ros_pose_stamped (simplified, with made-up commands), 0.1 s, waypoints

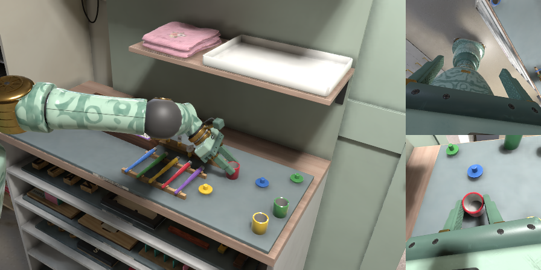R 220 -768 910, -28 -70 -66, -93 38 0, 39. L 349 -1 1213, 0 0 -100, 0 -100 0, 110. Base. Camera -735 -529 1609, 84 -13 -52, -12 -99 5
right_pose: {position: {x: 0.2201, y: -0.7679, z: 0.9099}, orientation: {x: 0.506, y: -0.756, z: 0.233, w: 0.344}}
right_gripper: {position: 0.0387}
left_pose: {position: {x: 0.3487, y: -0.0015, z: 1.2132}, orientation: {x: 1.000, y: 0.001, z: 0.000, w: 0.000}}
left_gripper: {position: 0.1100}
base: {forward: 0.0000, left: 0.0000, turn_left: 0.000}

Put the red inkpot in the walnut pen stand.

right_pose: {position: {x: 0.2251, y: -0.7627, z: 0.9449}, orientation: {x: 0.503, y: -0.758, z: 0.231, w: 0.344}}
right_gripper: {position: 0.0288}
left_pose: {position: {x: 0.3489, y: -0.0015, z: 1.2134}, orientation: {x: 1.000, y: 0.001, z: 0.000, w: 0.000}}
base: {forward: 0.0000, left: -0.0002, turn_left: 0.000}
